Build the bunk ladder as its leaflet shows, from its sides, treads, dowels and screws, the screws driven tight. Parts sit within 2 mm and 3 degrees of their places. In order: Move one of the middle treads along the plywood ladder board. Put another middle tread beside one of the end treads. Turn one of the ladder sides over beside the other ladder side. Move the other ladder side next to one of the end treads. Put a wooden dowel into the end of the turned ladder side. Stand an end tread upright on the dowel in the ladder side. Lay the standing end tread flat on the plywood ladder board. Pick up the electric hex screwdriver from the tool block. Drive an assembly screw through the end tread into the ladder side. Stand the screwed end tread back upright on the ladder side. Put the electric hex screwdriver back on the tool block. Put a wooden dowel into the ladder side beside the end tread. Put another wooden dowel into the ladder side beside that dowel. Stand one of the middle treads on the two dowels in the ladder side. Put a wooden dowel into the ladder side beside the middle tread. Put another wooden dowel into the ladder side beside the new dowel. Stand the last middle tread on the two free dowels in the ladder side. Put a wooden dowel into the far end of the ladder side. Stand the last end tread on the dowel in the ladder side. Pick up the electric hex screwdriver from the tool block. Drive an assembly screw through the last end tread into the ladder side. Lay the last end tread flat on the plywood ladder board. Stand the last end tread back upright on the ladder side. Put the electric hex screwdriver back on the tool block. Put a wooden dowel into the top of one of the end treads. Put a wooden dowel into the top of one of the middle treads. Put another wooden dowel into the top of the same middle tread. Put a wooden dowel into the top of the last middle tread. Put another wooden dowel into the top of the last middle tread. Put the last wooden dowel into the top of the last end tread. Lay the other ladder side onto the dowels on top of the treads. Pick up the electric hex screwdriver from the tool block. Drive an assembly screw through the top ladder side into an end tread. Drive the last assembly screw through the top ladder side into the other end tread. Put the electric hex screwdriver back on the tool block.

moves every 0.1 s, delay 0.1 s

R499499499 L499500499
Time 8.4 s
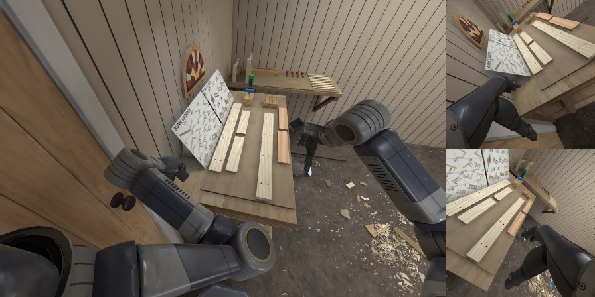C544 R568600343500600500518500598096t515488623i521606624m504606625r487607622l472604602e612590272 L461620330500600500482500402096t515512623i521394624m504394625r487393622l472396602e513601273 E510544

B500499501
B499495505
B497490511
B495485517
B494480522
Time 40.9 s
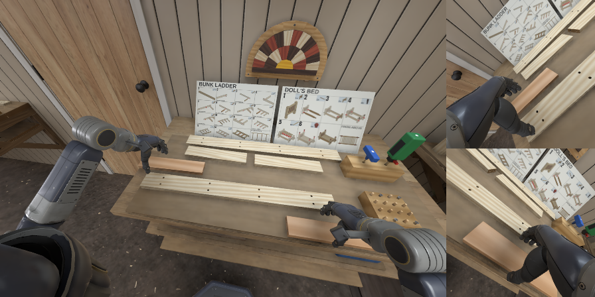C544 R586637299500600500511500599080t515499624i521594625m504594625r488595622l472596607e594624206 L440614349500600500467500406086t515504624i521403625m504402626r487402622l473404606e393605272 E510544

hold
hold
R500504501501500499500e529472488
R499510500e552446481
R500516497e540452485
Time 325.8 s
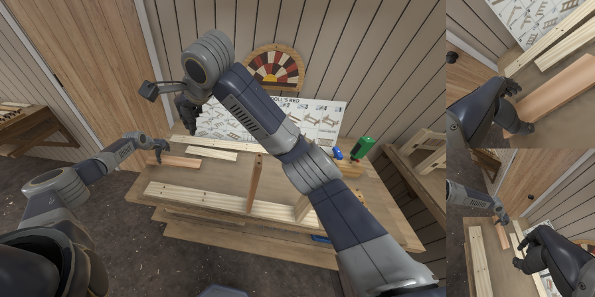C545 R477571345500600501444499583008t515530624i515563626m507543574r490540566l479539559e549571305 L421662400500600500481500402079t515500624i521406625m504406626r488405622l472404607e403589300 E510544

R503492501499499500500
R502497500
hold
hold
hold
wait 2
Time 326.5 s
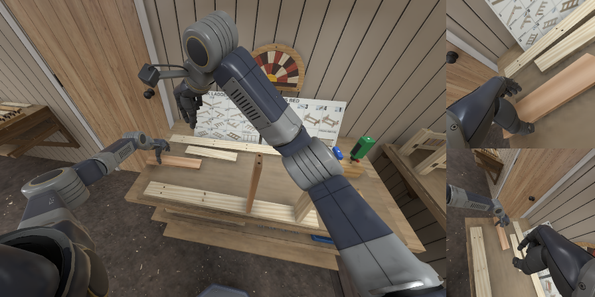C545 R477569345500600500443500582008t515530624i515563626m507543574r490540566l479539559e548569305 L421662400500600500481500402079t515500624i521406625m504406626r488405622l472404607e403589300 E510544

R501500498
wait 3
L501503499
L501509499500501500500
L502514499
L502516499500501500500
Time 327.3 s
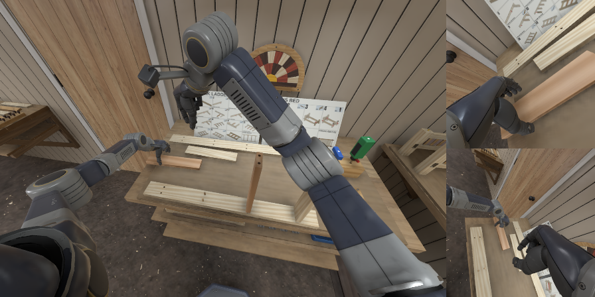C545 R477569345500600500443500582008t515530624i515563626m507543574r490540566l479539559e548569305 L421666400500600500480500402079t515500624i521406625m504406626r488405622l472404607e405592301 E510544

L501513498
L500509498
L501504498501500500500
hold
hold
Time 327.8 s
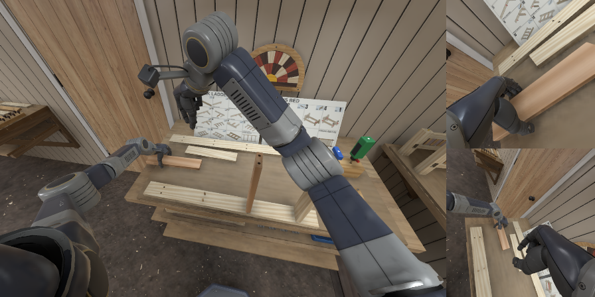C545 R477569345500600500443500582008t515530624i515563626m507543574r490540566l479539559e548569305 L421670400500600500480500402079t515500624i521406625m504406626r488405622l472404607e407595301 E510544

hold
hold
L501498499
hold
hold
L501498498
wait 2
Lt500495500i500505500m500504500r500504500l500503501
Lr500505500l500504502
Lt500495500i500506500m500505500r500505500
Lt500495500i500505500m500505500r500505500l500507501
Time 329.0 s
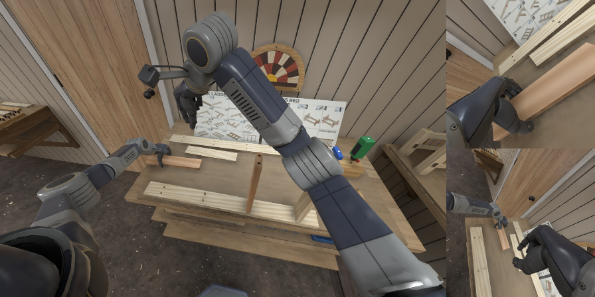C545 R477569345500600500443500582008t515530624i515563626m507543574r490540566l479539559e548569305 L421670400500600500480500402071t515496624i521411625m504410626r488410622l472408608e407594301 E510544

Lt500495500i500506500m500505500r500505500l500508501
Lt500495500i500505500m500505500r500505500
Lt499500500i500505500m500505500r500505500l500506500
Li500501500m500505500r500505500l500505500
Lm500505500r500505500l500505500
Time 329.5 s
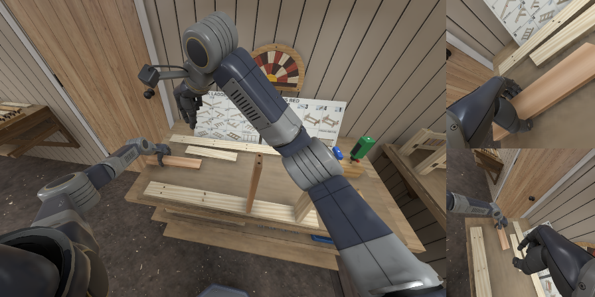C545 R477569345500600500443500582008t515530624i515563626m507543574r490540566l479539559e548569305 L421670400500600500480500402062t515494624i521416625m504417626r488417622l473419609e407594301 E510544

Lt500487500i500505500m500502499r500505500l500501500
Lt503462493i500519498m500508498r500503500
Lt506441480i499530494m500514497r500507499
Lt506438474i499534492m500517496r500509499
Lt506438473i499537490m500520495l500501500
Lm500521495l500503500
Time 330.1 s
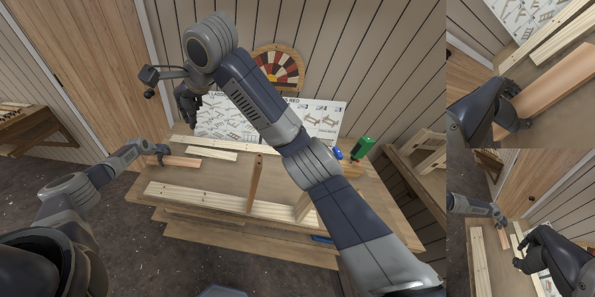C545 R477569345500600500443500582008t515530624i515563626m507543574r490540566l479539559e548569305 L421670400500600500480500402057t516489624i520417625m504417625r487418622l473420609e407595301 E510544

Lr501510498
Lt506439472
L501498498
L501493498e499494503
L502488498
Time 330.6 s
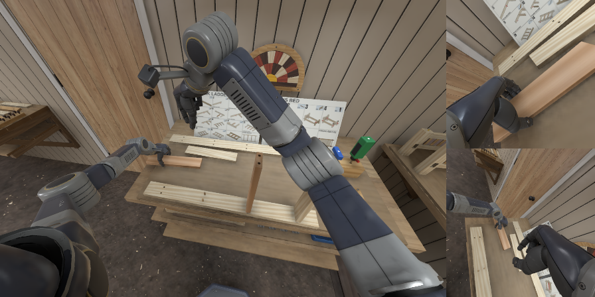C545 R477569345500600500443500582008t515530624i515563626m507543574r490540566l479539559e548569305 L421670400500600500480500402057t517489625i519417625m503418625r487419621l473423609e406593301 E510544

L503480498500500498500
R502500498 L504475496499500496500t503438472i501538490r501509499
L508477493498500491500
L512483490498501487500
L515488488497501484500
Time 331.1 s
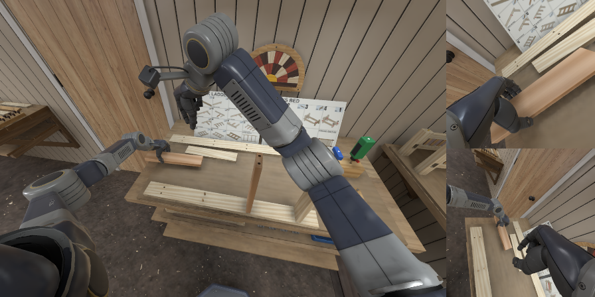C545 R477570345500600500443500582008t515530624i515563626m507543574r490540566l479539559e548569305 L424661398509600498480500402057t517490625i520417625m503418625r488420621l473423609e402591298 E510544

L516490486496500482500
L517491485496500481500
L518490484497501481500e498510492
L518490482497501482500
L517489481497501482500t503438472m502520495
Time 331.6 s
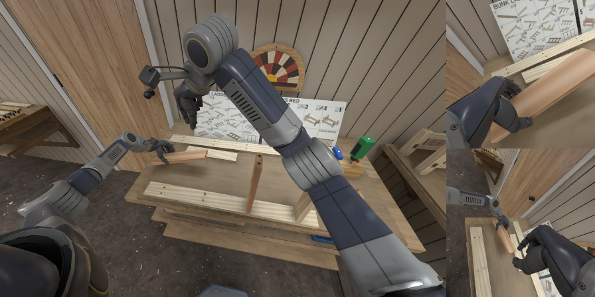C545 R478570345500600500443500582008t515530624i515563626m507543574r490540566l479539559e548569305 L434656391541591492478501402057t516490625i520417625m503418625r488419621l473423609e400597293 E510544

L518488480497500482500
L519488479497500482500
L520488478497501482500t504438472l500504500
L520488478497501482500
L521488477497500482500e502516484
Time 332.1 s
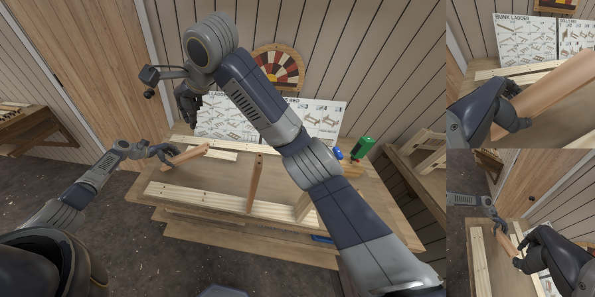C545 R478569345500600500443500582008t515530624i515563626m507543574r490540566l479539559e548569305 L445649380568572487478503403057t514490625i520418625m504418625r488419621l473424609e400606284 E510544

L522487475497500482500l499497500e503516482
L523487474497501482500e505518481
L524486473497501481500e507519481
L524487472497501482500i500536490r500510499l500502500
L525487471497501482500
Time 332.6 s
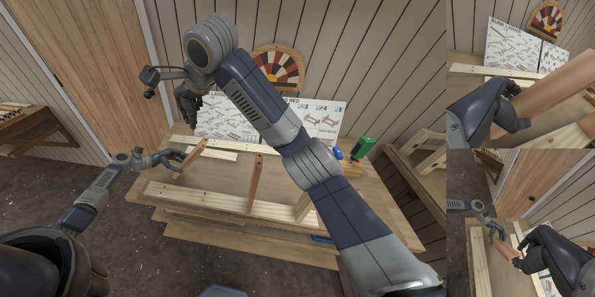C545 R478570345500600500443500582008t515530624i515563626m507543574r490540566l479539559e548569305 L458642367588544483479505402057t512490624i521418625m505418625r488418622l472422609e403616272 E510544

L526487469497501482500
L527486467496500482500t509438472l500500501e516522472
L528487465496500483500e519521469
L527489465496500484500e523521469
L522495471497501486500t511438472l500501500e523517475
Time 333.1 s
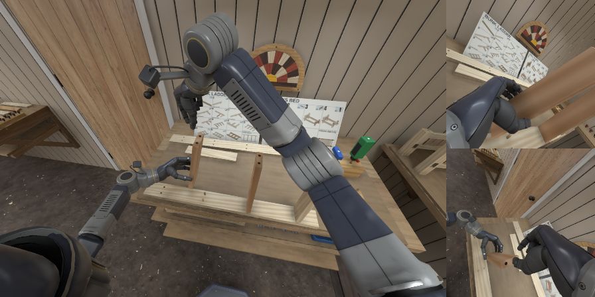C545 R477570346500600500443500582008t515530624i515563626m507543574r490540566l479539559e548569305 L472635350597513481480505402057t511490624i522418626m505418626r488417622l472424610e413628255 E510544

L516501478498501490500e520512483
L509504488499500495500e512506491
L504505495
Ll500501500
hold
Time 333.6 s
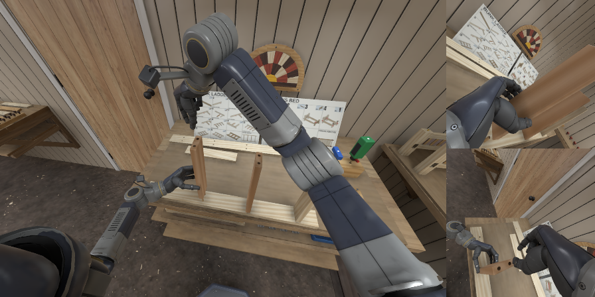C545 R477570346500600500443500582008t515530624i515563626m507543574r490540566l479539559e548569305 L478635343598500481481505402057t514490625i522418626m505418626r488418622l473425610e419632250 E510544

hold
hold
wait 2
L500500499
hold
L501499498t509438472m499520495
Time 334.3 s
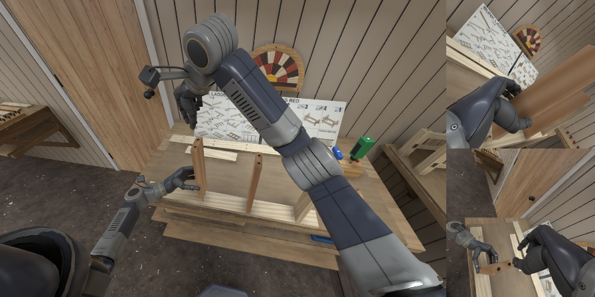C545 R477570346500600500443500582008t515530624i515563626m507543574r490540566l479539559e548569305 L478636343598500481481505402057t514490625i522418626m505418626r488418622l473425610e419632250 E510544

hold
hold
L500506499498501499500
L500512500497502497500
L500509500
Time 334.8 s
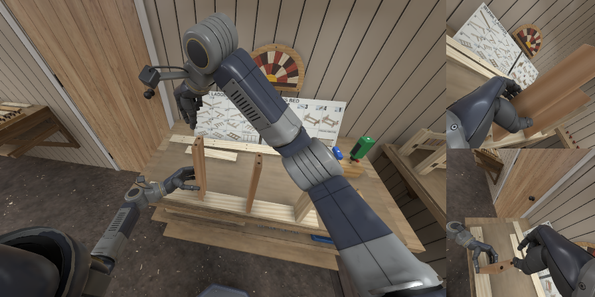C544 R477570346500600500443500582008t515530624i515563626m507543574r490540566l479539559e548569305 L478638343598499480480504402057t517490625i522418625m504419626r488419622l473425610e419632251 E510544

R501499499
L501499498
hold
hold
hold
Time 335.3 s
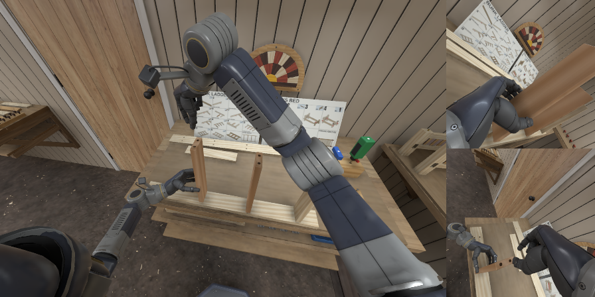C545 R477570346500600500443500582008t515530624i515563626m507543574r490540566l479539559e548569305 L478639343598497479479503402057t517490625i522418625m504419626r488419622l473425610e419632251 E510544

L500499499502499500500
L500499499504499500500
hold
hold
L501499498501500500500
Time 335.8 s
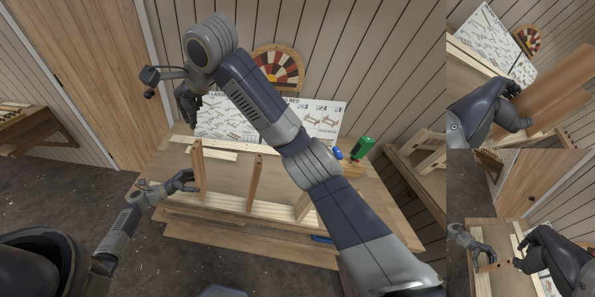C545 R477570346500600500443500582008t515530624i515563626m507543574r490540566l479539559e548569305 L478639343598498480480506402057t517490625i522418625m504419626r488419622l473425610e420633251 E510544

hold
Lt505438471m501519495r501509499
hold
hold
L501498499500500499500
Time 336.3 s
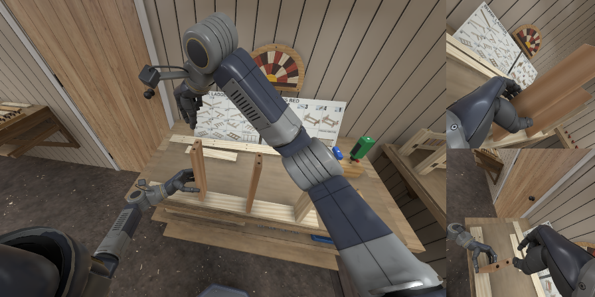C545 R477570346500600500443500582008t515530624i515563626m507543574r490540566l479539559e548569305 L478640343598498480480507402057t516490625i522418625m505418626r488419622l473425610e421633251 E510544

hold
L501500499
L500502499
L500502498
L501503498501501500500
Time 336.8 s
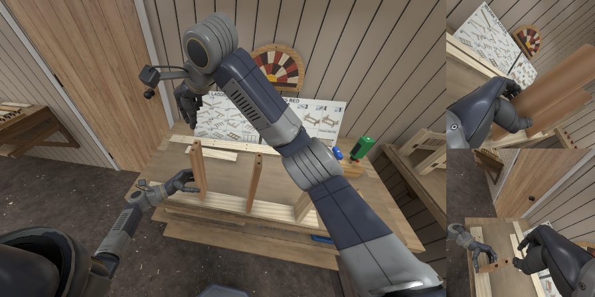C545 R477570346500600500443500582008t515530624i515563626m507543574r490540566l479539559e548569305 L477640343598497480480507402057t516490625i522418625m505418626r488419622l473425610e421633252 E510544

L502504498
L501505499500500500500
hold
hold
hold
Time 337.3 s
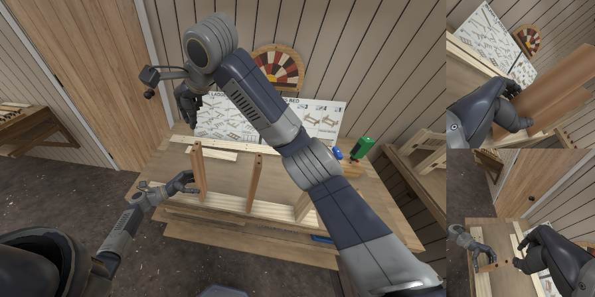C544 R477570346500600500443500582008t515530624i515563626m507543574r490540566l479539559e548569306 L478642343598496480480508402057t518490625i522418625m505419626r489420622l473425610e421633252 E510544

R500507499
R500515499
R501524500
R500531500 Lt503438471i498537489
R500531499500500501500
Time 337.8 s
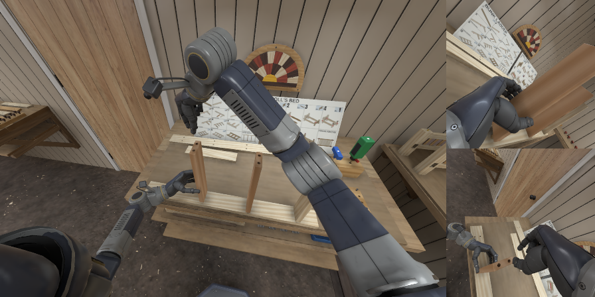C544 R477578346500600500443500582008t515530624i515563626m507543574r490540566l479539559e550577305 L478642343598496480480508402057t518490625i522418625m505419626r489420622l473425610e421633253 E510544

R500527499
R500520499 L501503498
R500514499e505506499 L500504499
R501512499e505505499 L500506499
R502515499 L500508499
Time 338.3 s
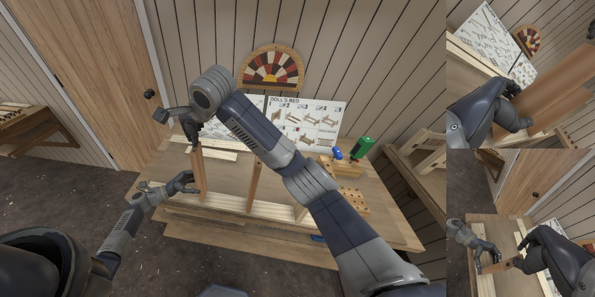C544 R476589347499600501443499582007t515532624i515563626m507543574r490540566l479539559e552583304 L477643344598496480480508402057t517490625i521418625m505418626r488419622l473425610e421633253 E510544

R501518500 L500510499
R500521501t500497501 L500512499499501501500t502438472
R500524501 L500513500
R500527502 L500514500
R500528502t500495502 L500514500
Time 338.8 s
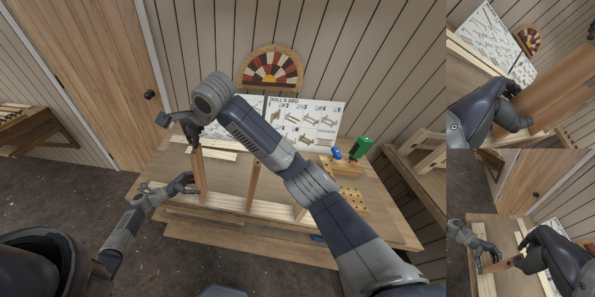C544 R476591347498600501443498582005t514533623i515563626m507543574r490540566l479539559e552585305 L477645345598496480480509402057t519489625i522417625m505418626r489419622l473425610e421633256 E510544

R500528503t501494502 L500514500t504439471i498537490r499509498
Rt501493503 L500513501498502502500
Rt501492503
Rt501490504
Rt502489504
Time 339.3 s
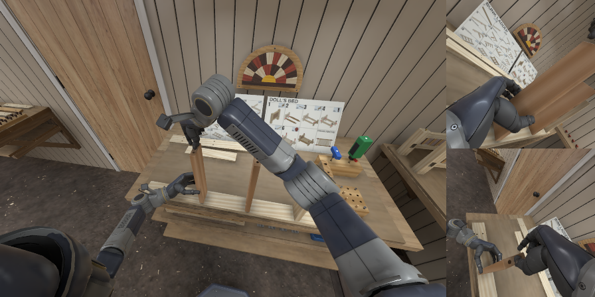C544 R476591347498600501443498582004t514534623i515563626m507543574r490540566l479539559e552586305 L477646345598496479480510403056t523488624i520416625m505417626r488418621l473425610e421633257 E510544

Rt502489504
R499528503t502488504 L499510501
Rt502487504 L499512501
R500529503 L499513501
R500530504t503486504 L499513501
Rt503485504
R499530503t503484504
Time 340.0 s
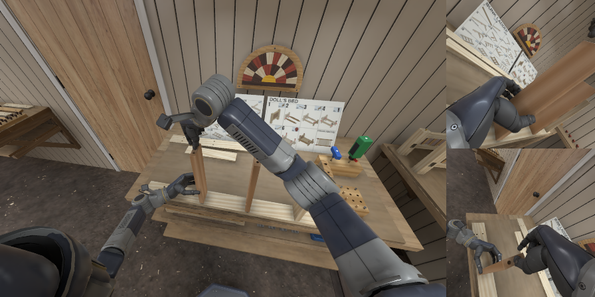C544 R476591348498600501443498582005t515534624i515563626m507543574r490540566l479539559e552586305 L477647345598496479480510403056t525488624i520416625m505417626r488418621l473425610e421633258 E510544

hold
Rt502484503
R500530502t503483503 Lt498451483i500529494m499516496r500507499
R500526502 Lt499482498i500510499m500506499r500502500
R500520502 L499510502t500501500i500499500m500499500r500499500l500499500
R500509501t503483502 L499507502t499502500i499498500m500498500r500498500l500497500
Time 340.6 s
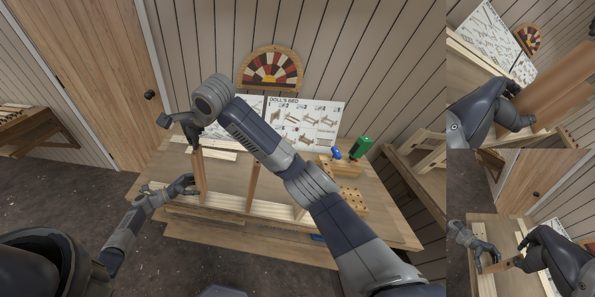C544 R476591348499600500443499582008t515531625i515563626m507543574r490540566l479539559e552585305 L477649345598497479479509403059t527489624i521415625m505416626r488418621l473425610e421633257 E510544

R501498499 L499501501t498502499i499497500m500497500r500497500l500496500e495498500
R505486498500500498500 L500497500t498502499i500495500m500495500r500495500l500495500e495497500
R511476498500500497500t500495500 L501495499t494511499i500489500m500489500r500489500l499486499
R523475502498500493500t498510498 L501495498t491518499i500485500m499482500r500485500l499480496
R535482507496499489500t498513498 L499496498t490518499i500487500m499484500r500483500l499482494
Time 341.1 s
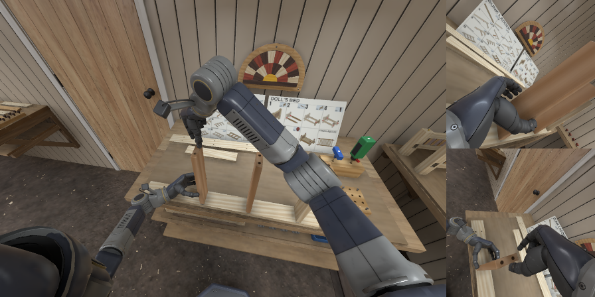C544 R484582348508600497443507582017t516521626i515563626m507543574r490540566l479539559e552578305 L477647344598497479479507403092t519507623i521400626m505401626r488403622l472406607e421633255 E510544

R544489512495499488500t498512498 L493498501t495507500i500492499m499492499r500491500
R548494513494500488500e518481502 L486499503t498499501i500499500m500500499r500498500
R550497512494501489500 L478499504501500502500t500496501i500502500m500503499r500501500l499496498
R551498510495501491500 L472498503502500504500t500497501m500502500
R551501509496501493500 L467497503503501509500
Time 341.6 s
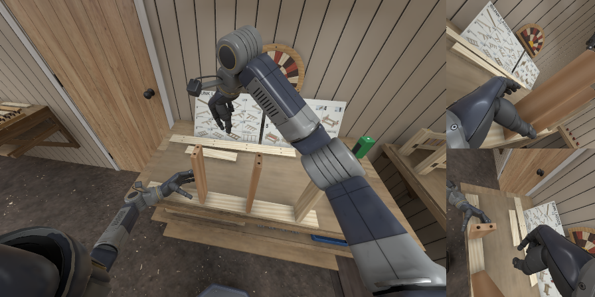C545 R508580353526596487446526580008t515530624i515563626m507543574r490540566l479539559e561569305 L468647345598500478479508403095t515509624i521399625m504398625r488398622l473402605e416630257 E510544

R552503509496502494500 L465496503505502513500e474483509
R553506509496502495500 L464495503506502516500e472480508
R553507508496502496500 L464495502506502517500
R553509507497502498500 L464494502506502517500
R553511506498502499500 L465494502506502517500
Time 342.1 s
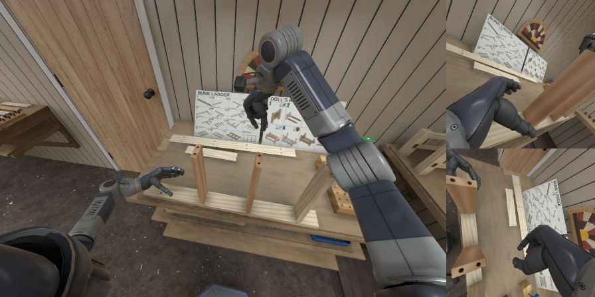C545 R539583359533592479452536580008t515530624i515563626m507543574r490540566l479539559e575570303 L446645348591533477472510405094t515508624i521399625m504399625r488398622l473401605e404621260 E510544

R552513505498501500500 L465494502506503517500e479478507
R551515504498501502500 L464494502506502517500e479477507
R551517502498501503500 L464494502506502518500
R550519501499500504500e527512485 L465494502506502518500
R549522499500500505500e526514484 L466494502506503517500
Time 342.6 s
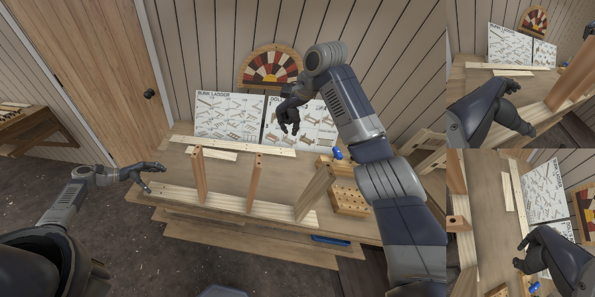C545 R564591361529593475451536579008t515530624i515563626m507543574r490540566l479539559e590576296 L427644349576561478465510407094t515508624i521399625m504399625r488398622l473401605e393609262 E510544

R549525497500500506500e524517482 L466494502506503517500
R546528495501499507500 L466494502506502517500
R544531494502499507500 L465495502507502517500
R541533491503499507500 L465495502507502517500
R540535489504499507500 L465495501506502517500e490481501
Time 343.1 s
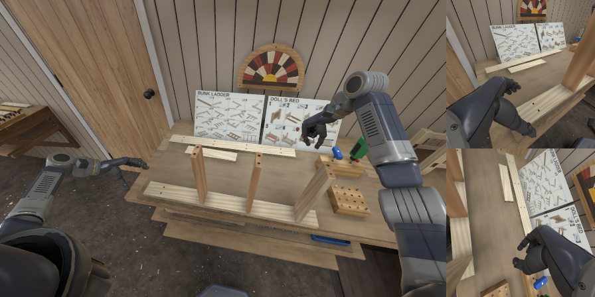C545 R588607359517596478446528579008t515530624i515563626m507543574r490540566l479539559e602588285 L407642351552584484458509410094t515508624i521399625m504399625r488398622l473401605e387600263 E510544

R538536487505500507500 L465495501506502517500
R537537486505501506500 L466495501506502518500
R536537486505502505500 L466495502506502517500
R536537485506503505500 L466496502506502517500
R536537485506503504500 L466496502506502517500e495487498
